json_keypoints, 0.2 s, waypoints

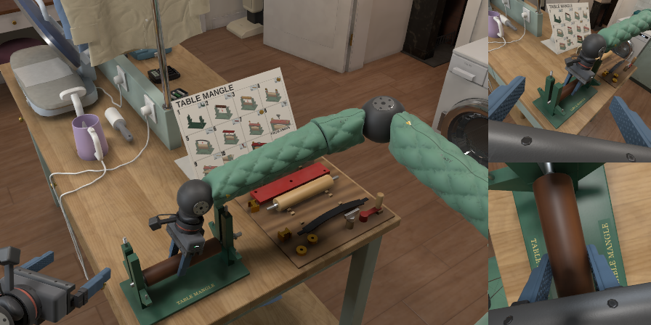R 753 228 79, 2 33 -94, 100 -5 0, 43. L 629 471 365, 53 -76 -37, -82 -58 0, 110. Base. Camera 1 536 1032, 65 -45 -62, -58 -81 -1
{"right": {"points": [750.1, 188.1, 191.7, 721.0, 229.9, 78.6, 784.3, 226.5, 78.8]}, "left": {"points": [565.4, 561.7, 409.2, 576.3, 433.2, 364.7, 682.6, 508.1, 364.4]}, "base": [0.0, 0.0, 0.000]}

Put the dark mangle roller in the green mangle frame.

{"right": {"points": [750.4, 187.5, 192.7, 716.9, 230.2, 79.9, 788.1, 226.4, 79.9]}, "left": {"points": [565.2, 561.0, 409.1, 576.5, 432.5, 364.7, 682.7, 507.5, 364.8]}, "base": [-0.2, 0.6, 0.000]}
